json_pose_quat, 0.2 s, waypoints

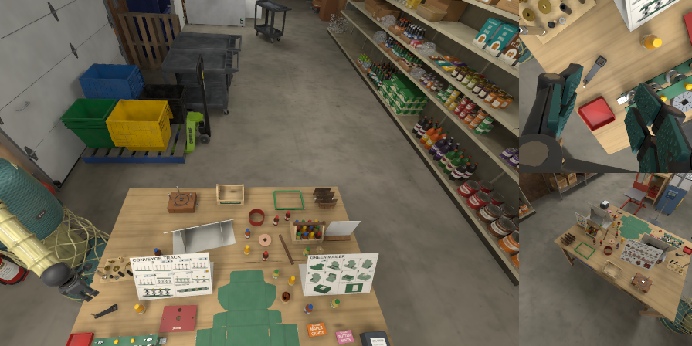R 763 -292 340, 2 1 -100, 86 -51 1, 59. Base. Camera 1527 -412 1518, -10 65 -75, 98 21 6
{"arm": {"position": [0.763, -0.292, 0.340], "rotation": [0.001, 0.870, 0.493, 0.010], "gripper": 0.059}, "base": [0.000, 0.000, 0.000]}

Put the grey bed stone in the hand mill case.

{"arm": {"position": [0.788, -0.317, 0.321], "rotation": [0.007, 0.886, 0.461, 0.054], "gripper": 0.099}}
